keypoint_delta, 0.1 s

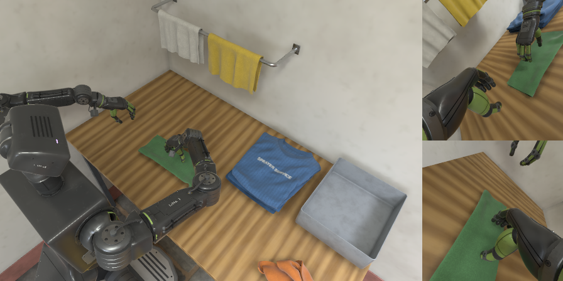R -167 1068 814, -1 100 1, -76 -1 65, 79, tips 15 0 124, 21 94 125, 4 94 125, -13 94 122, -27 93 108. L -393 949 932, 14 99 5, -91 14 -40, 39, tips 15 -20 124, 21 -74 125, 4 -74 125, -12 -74 122, -28 -76 109. Base. Camera 1924, 0 76 65, 100 0 0

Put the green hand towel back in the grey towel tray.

R499510500506501501496501503t500501500i500500500m500500500l499503499 L500500500496501498504500502t500500500i500500500m500500500r500501500l500500500 B500500500
